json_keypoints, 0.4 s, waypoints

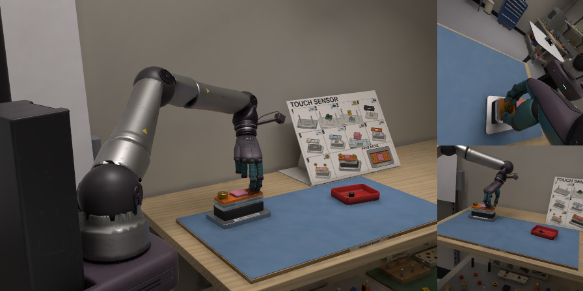R 597 79 97, 0 0 -100, -70 -71 0, 20, tips 15 29 124, 24 64 125, 6 65 125, -10 43 56, -22 42 50. Base. Camera -451 -729 571, 72 64 -26, 66 -75 -1
{"arm": {"points": [597.5, 78.9, 217.4, 611.6, 93.0, 97.3, 583.2, 64.3, 97.4], "thumb": [14.9, 28.8, 124.2], "index": [24.1, 63.6, 125.0], "middle": [5.9, 64.8, 124.9], "ring": [-9.8, 43.1, 55.6], "little": [-22.1, 41.9, 50.4]}, "base": [0.0, 0.0, 0.000]}

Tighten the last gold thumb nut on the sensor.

{"arm": {"points": [596.8, 78.6, 218.1, 601.8, 103.1, 98.2, 590.9, 54.9, 98.1], "thumb": [14.5, 24.1, 124.3], "index": [24.2, 68.3, 125.2], "middle": [6.0, 69.0, 125.0], "ring": [-9.9, 42.5, 55.7], "little": [-21.8, 41.9, 50.4]}, "base": [0.1, 0.1, 0.000]}
